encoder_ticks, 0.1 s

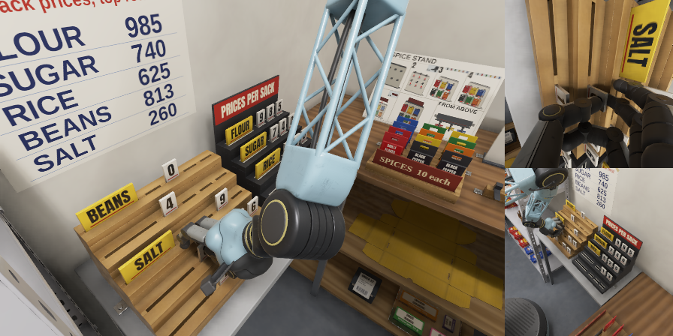R joints 43 65 39 132 26 -57 -44, 653 -84 888, 62 -17 -77, 74 -22 64, 4, tips 0 9 162, 30 51 178, 0 37 179, -30 -25 119. Torso joints 659. Camera 456 196 1364, 29 -74 -61, -93 -37 1
2536,2790,2494,3554,2339,1395,1552,4,0,9,162,30,51,178,0,37,179,-30,-25,119,659

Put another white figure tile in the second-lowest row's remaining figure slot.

2536,2791,2494,3554,2340,1396,1552,1,0,9,162,30,51,178,0,32,178,-30,-25,119,659
